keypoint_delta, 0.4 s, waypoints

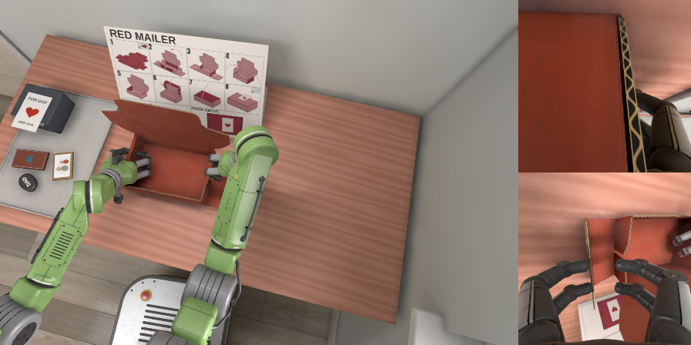R -78 880 261, -30 95 6, -93 -31 19, 32, tips 18 -27 130, 18 22 129, -18 22 129, -18 -26 130. L -355 962 342, 14 74 66, -98 1 20, 6, tips 18 13 129, 18 -9 125, -18 -8 126, -18 13 131. Base. Camera 981, 1 96 29, 100 -1 0

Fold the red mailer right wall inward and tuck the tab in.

R426466513540504492516512496t500497501i500508501m500507501r500495501 L500506498506496503494496505t501496498i500500500m500513489r500487494 B500500500
